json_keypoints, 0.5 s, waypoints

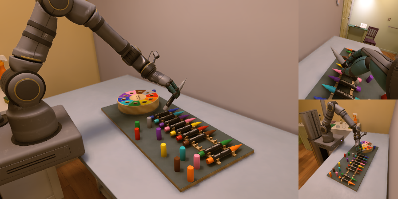R 541 -86 136, 54 -9 -84, -6 -100 7, 11, tips 13 29 105, 17 52 105, 3 53 105. Base. Camera 63 -745 474, 44 80 -40, 86 -51 -7
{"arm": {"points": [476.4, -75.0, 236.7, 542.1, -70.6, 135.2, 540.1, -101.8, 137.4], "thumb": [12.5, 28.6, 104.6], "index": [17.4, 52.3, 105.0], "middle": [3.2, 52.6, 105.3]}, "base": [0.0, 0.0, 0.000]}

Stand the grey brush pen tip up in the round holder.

{"arm": {"points": [437.0, 115.0, 194.7, 550.6, 116.4, 154.8, 549.2, 96.4, 155.1], "thumb": [13.4, 39.4, 100.7], "index": [17.8, 47.0, 103.5], "middle": [3.4, 47.8, 103.5]}, "base": [-0.1, -0.1, 0.000]}
